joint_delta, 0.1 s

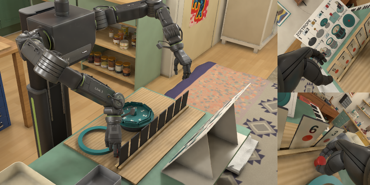R joints 103 27 -136 100 62 -70 133, 545 -210 34, 0 0 -100, 65 -76 0, 23, tips 13 21 105, 20 57 105, 5 57 106, -8 35 48, -18 35 43. L joints 109 61 -110 108 75 -53 40, 558 241 196, 0 0 -100, -97 26 0, 40, tips 13 -13 105, 20 -65 106, 5 -65 106, -9 -34 55, -18 -33 50. Torso joints 756. Base. Camera 1185 -995 943, -48 70 -53, 81 59 4

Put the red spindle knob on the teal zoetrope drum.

R555515506531537482474486t501512497i499496499m500494498r500500500l500500500 L499500500501498501501500t500500500m500500500r500500500l500500500 T501 B500500500
